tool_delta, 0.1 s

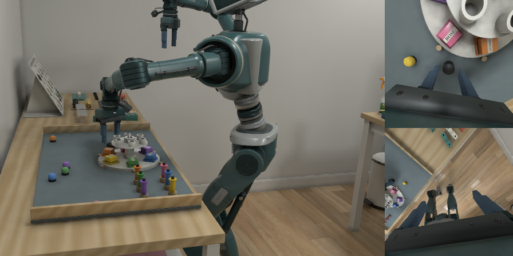R -99 168 1989, 0 100 0, 31 0 95, 110. L -295 501 1594, 0 100 0, -69 0 -72, 48. Base. Camera 557, 1 27 96, 100 -4 0

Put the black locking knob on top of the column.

R500500500 L499501518 B500500500
